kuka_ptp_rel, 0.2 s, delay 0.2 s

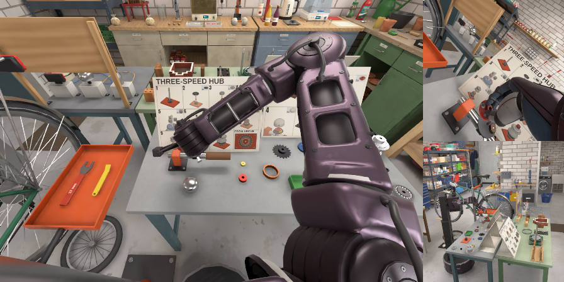R joints 113 39 -126 131 39 -76 118, 486 -116 153, 20 2 -98, 96 -20 20, 6, tips 13 28 104, 20 47 105, 6 48 106, -8 35 48, -18 35 43. Torso joints 685. Base. Head -27 47. Camera 122 -38 555, 61 -31 -73, -45 -89 0

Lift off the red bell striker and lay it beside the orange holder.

PTP_REL {A1 -4.45, A2 -1.43, A3 -0.58, A4 -0.53, A5 -7.29, A6 1.53, A7 -2.26}
GRIP(0.0)
